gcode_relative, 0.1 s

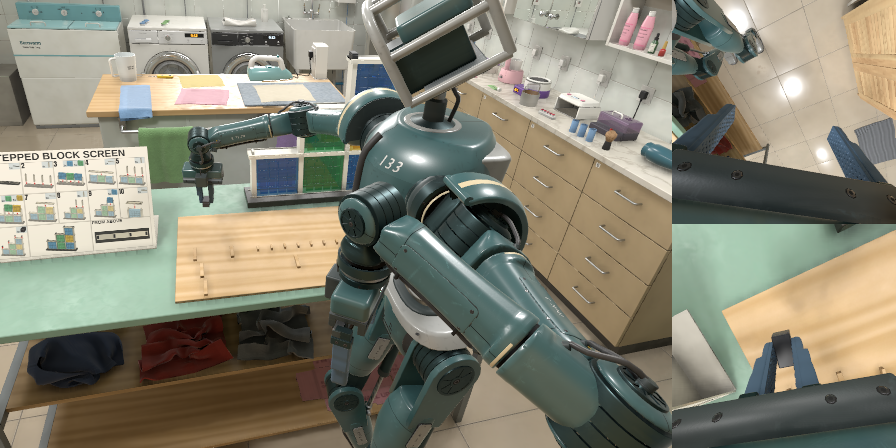R 440 -584 117, -3 -18 -98, -99 17 0, 19. L 238 302 373, 0 -1 -100, 57 82 -1, 110. Base. Camera 408 738 855, -24 -81 -53, -97 24 7

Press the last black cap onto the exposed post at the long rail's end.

T1 G91 G1 X-12.3 Y-14.6 Z14.9 A0.1 B0.1 C1.2 S0.1
